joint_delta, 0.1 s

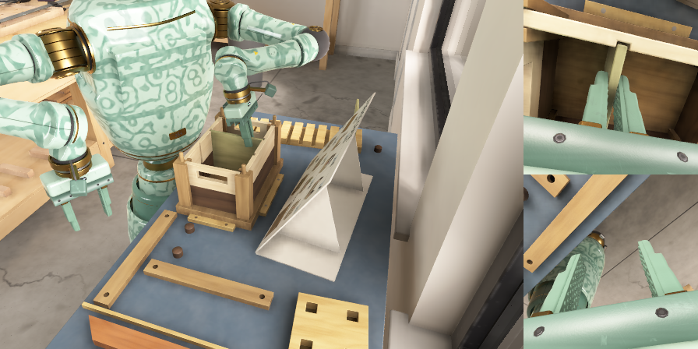R joints 123 72 -120 117 -117 98 13, 421 -362 155, 0 -1 -100, -1 -100 1, 56. L joints 93 25 -89 123 117 -123 -11, 400 80 142, 19 10 -98, 49 -87 0, 8. Torso joints 292. Base. Camera 1066 -485 682, -59 54 -60, 67 74 0

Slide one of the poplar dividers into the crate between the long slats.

L489502499499487504495492
